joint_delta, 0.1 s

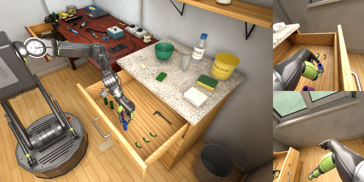R joints 74 33 -38 98 -114 87 -91, 559 -85 371, 4 77 -64, 93 -27 -26, 96, tips 15 -12 123, 21 106 124, 4 106 125, -13 107 122, -28 104 102. L joints 24 68 -26 102 51 -54 67, 527 398 104, 22 -36 -91, -85 -52 0, 8, tips 15 -31 123, 15 -63 125, 6 -44 69, -10 -40 61, -21 -40 55. Torso joints 245. Camera 880 182 766, -53 44 -73, 64 77 0

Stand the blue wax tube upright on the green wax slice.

L512545534546504428580492t501492498i501509497m500500497r500500497l500500498
